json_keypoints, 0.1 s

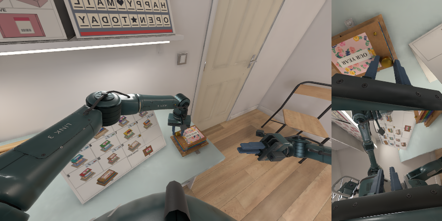R 359 -261 196, -11 99 2, 1 2 -100, 16. L 521 -35 68, -2 0 -100, 8 100 0, 36. Base. Head 4 39. Camera 115 6 556, 78 5 -63, 7 -100 0
{"right": {"points": [372.2, -379.8, 194.1, 359.3, -260.9, 214.2, 359.6, -260.2, 178.3]}, "left": {"points": [523.3, -35.2, 188.0, 523.0, -6.9, 68.1, 518.4, -62.4, 67.9]}, "base": [0.0, 0.0, 0.000], "head": [0.068, 0.681]}

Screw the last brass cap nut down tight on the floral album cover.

{"left": {"points": [522.3, -34.2, 199.0, 521.7, -5.9, 79.1, 517.6, -61.5, 78.9]}, "base": [-0.1, 0.2, 0.000], "head": [0.068, 0.678]}
